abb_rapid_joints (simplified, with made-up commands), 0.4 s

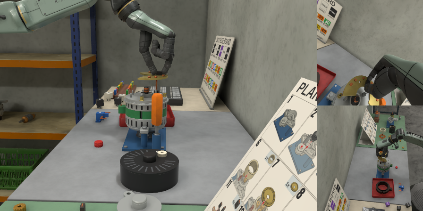R joints 19 12 101 -8 -72 12, 635 -197 214, 6 -4 -100, 86 -51 7, 2, tips 19 41 148, 21 71 150, 8 54 76, -14 52 67. Torso joints 817. Base. Camera 238 -950 323, 45 86 -25, 89 -46 2
MoveAbsJ [18.6,11.6,100.7,-8.3,-72.0,11.8], v10, fine, tool0;
g_MoveTo 2.4;
Set_thumb [19.5,40.9,148.0];
Set_index [21.5,70.9,149.8];
Set_middle [8.2,53.9,76.2];
Set_ring [-13.5,52.2,67.3];
Set_torso [817.2];
Set_base [0.0,0.0,0.0];

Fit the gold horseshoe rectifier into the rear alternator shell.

MoveAbsJ [18.0,11.6,99.3,-10.2,-71.8,14.6], v30, fine, tool0;
g_MoveTo 0.0;
Set_thumb [22.5,63.7,139.7];
Set_index [25.3,48.6,141.2];
Set_middle [8.1,53.0,76.8];
Set_ring [-13.5,52.3,67.3];
Set_base [0.1,0.0,0.0];
